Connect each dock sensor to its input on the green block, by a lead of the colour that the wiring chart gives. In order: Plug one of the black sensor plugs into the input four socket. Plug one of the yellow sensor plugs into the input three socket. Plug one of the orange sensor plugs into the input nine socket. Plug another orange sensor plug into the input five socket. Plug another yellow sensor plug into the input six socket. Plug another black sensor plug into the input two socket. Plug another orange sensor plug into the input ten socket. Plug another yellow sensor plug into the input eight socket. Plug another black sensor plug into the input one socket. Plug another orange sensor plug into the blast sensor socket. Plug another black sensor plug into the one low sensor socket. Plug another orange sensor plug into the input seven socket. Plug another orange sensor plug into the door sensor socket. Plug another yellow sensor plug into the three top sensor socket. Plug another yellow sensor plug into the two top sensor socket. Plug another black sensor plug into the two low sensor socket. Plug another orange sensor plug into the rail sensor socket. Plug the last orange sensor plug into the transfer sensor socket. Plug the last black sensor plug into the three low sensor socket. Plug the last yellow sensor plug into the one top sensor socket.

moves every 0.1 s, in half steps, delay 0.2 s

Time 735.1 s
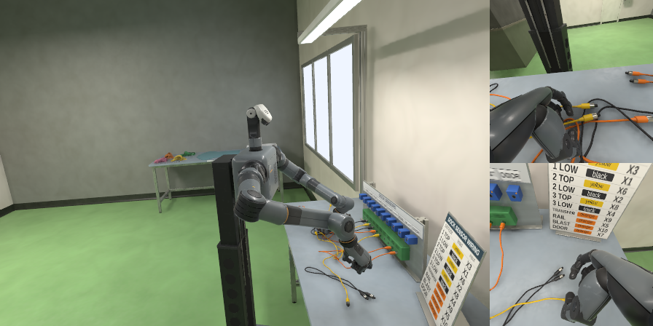C512 R590672518481587546580541455012t518526607i526566609m506544575r487540567e495588492 L601703664504589545593480531012t517473608i526434608m506456575r487460566e573629712

R439480415496448493500
R442480418498452492500
R447480429498460494500
R457484443499470496500
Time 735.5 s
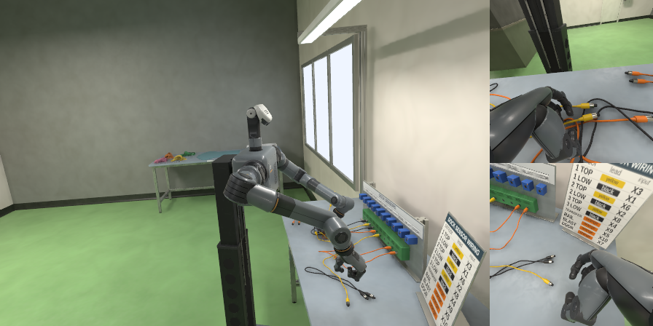C512 R576668499471590533593534489012t518526607i526566609m506544575r487540567e489574494 L601703664504589545593480531012t517473608i526434608m506456575r487460566e573629712

R475492468500484500500
hold
R500500500
hold
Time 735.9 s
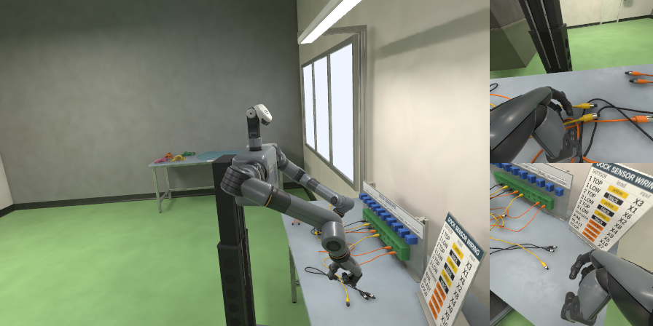C512 R567664487468591526595531509012t518526607i526566609m506544575r487540567e487569495 L601703664504589545593480531012t517473608i526434608m506456575r487460566e573629712

R500500500 L496500501500502500500
L481500499500512500500
L466500499500522500500
L458500499500526500500e499488513
